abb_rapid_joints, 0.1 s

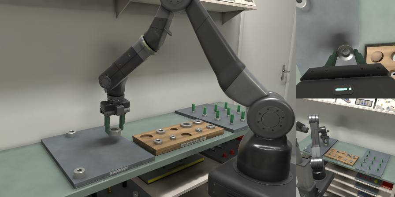R joints -29 45 84 -6 44 38, 582 195 78, 14 -1 -99, -9 -100 0, 53. Torso joints 501. Base. Camera -213 694 420, 74 -64 -23, -65 -76 0
MoveAbsJ [-29.0,45.2,83.8,-6.4,44.3,38.5], vmax, fine, tool0;
g_MoveTo 53.3;
Set_torso [501.1];
Set_base [0.0,0.0,0.0];

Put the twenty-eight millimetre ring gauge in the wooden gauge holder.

MoveAbsJ [-25.1,41.6,91.1,-6.4,40.5,35.0], vmax, fine, tool0;
g_MoveTo 39.8;
